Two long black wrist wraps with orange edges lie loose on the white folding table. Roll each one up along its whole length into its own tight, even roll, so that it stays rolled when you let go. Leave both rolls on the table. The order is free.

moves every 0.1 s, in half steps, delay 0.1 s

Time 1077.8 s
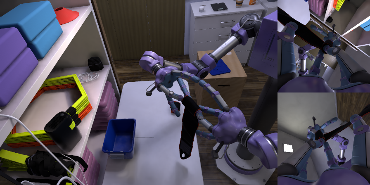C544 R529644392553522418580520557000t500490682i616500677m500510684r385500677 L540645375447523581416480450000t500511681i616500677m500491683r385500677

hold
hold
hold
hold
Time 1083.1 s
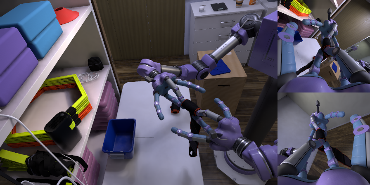C544 R525648389554514417492599512000t500491681i616500677m502510684r385500677 L537648372446514583493401512000t500510681i616500677m504491683r385500677

hold
hold
hold
hold
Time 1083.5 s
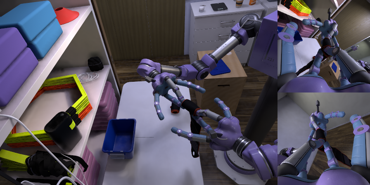C544 R525648389554514417492599512000t500491681i616500677m502510684r385500677 L537648372446514583492401512000t500510681i616500677m504491683r385500677

hold
hold
hold
hold
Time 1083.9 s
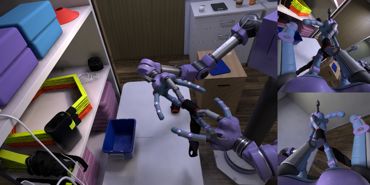C544 R525648389554514417492599511000t500491681i616500677m502510684r385500677 L537648372446514583492401512000t500510681i616500677m504491683r385500677

hold
hold
hold
hold
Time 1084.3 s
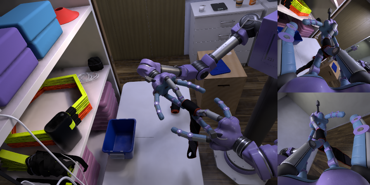C544 R525648389554514417492599511000t500491681i616500677m502510684r385500677 L537648372446514583492401512000t500510681i616500677m504491683r385500677

hold
hold
hold
hold
